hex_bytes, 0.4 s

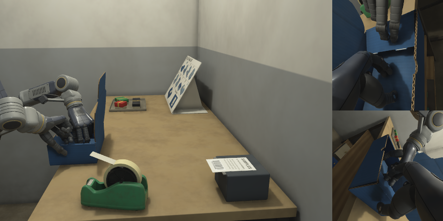R -328 361 869, 47 85 25, -10 -23 97, 49, tips 15 16 124, 25 82 126, 7 77 126, -10 40 66, -22 39 59. L -320 405 988, 0 100 0, -63 0 78, 37, tips 15 -19 124, 23 -70 125, 6 -72 125, -10 -40 64, -21 -39 58. Base. Camera 422, 0 27 96, 100 1 0

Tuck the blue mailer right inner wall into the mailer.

7FB79A8ADAFA93D67D86C8008008007F77CF7F48008008008008008008008008008008008008008008009AD800800800800800800800800800800800800800800800800800800
